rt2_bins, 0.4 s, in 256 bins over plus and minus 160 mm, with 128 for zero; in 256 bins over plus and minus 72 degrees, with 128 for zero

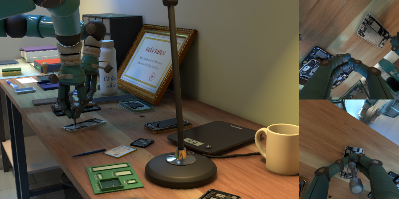R 492 -93 55, 0 0 -100, -53 85 0, 3, tips 0 -9 145, 12 9 146, -12 13 145. L 562 49 56, -29 -12 -95, -70 -65 29, 0, tips 0 6 145, 12 -4 146, -12 -3 146. Base. Camera 172 -1256 391, 43 87 -25, 90 -45 -2

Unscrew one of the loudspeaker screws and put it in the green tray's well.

0 128 128 128 128 128 128 255 128 128 128 128 128 128 128 128 128 128 128 128 128 128 128 255 128 128 128 128 128 128 128 128 128 128 128 128
